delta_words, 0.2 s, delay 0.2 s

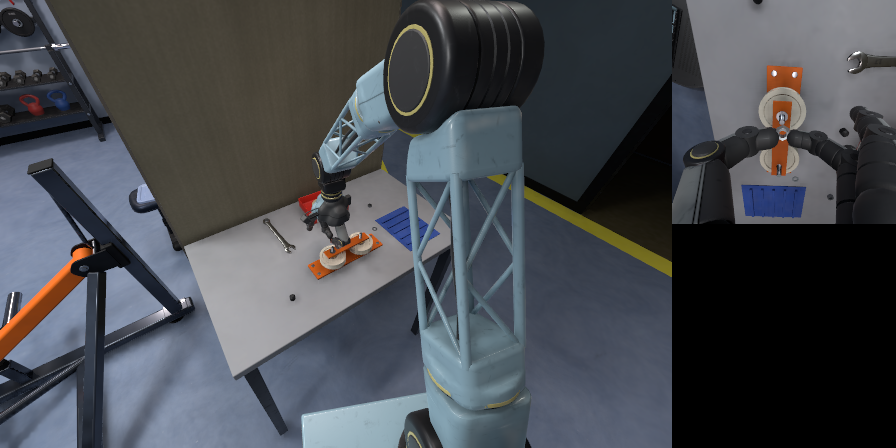R -11 673 638, 0 100 0, -56 0 83, 9, tips 0 -19 158, 30 95 177, 0 14 160, -30 97 176. Camera 788, 0 69 73, 100 0 0

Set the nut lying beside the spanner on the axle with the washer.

R right 1 near 2 tipaway 0 close 9t500505497i500500500m500492496r500498500
